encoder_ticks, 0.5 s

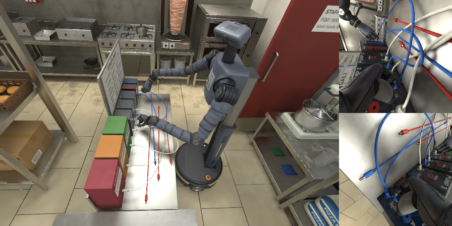R joints 32 36 -33 80 51 -57 -103, 647 -298 87, 71 -30 -63, -8 86 -50, 3, tips 15 35 124, 16 60 125, 6 45 63, -10 43 56, -22 42 51. L joints 17 16 -25 87 42 -44 -83, 602 107 51, 68 9 -73, -13 99 0, 4, tips 16 -33 123, 16 -59 126, 7 -45 62, -10 -43 55, -22 -42 51. Torso joints 833. Base. Camera 366 924 1002, 1 -72 -70, -100 -7 6
2411,2457,1677,2953,2633,1398,877,3,15,35,124,16,60,125,6,45,63,-10,43,56,-22,42,51,2240,2232,1764,3033,2523,1542,1109,4,16,-33,123,16,-59,126,7,-45,62,-10,-43,55,-22,-42,51,833,0,0,2048

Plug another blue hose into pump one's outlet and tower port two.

2455,2429,1665,2892,2631,1363,887,0,16,47,120,18,47,120,6,45,63,-10,43,56,-21,42,51,2262,2223,1758,3001,2532,1548,1099,0,17,-45,119,18,-46,121,7,-45,63,-11,-44,55,-22,-42,51,833,0,0,2048
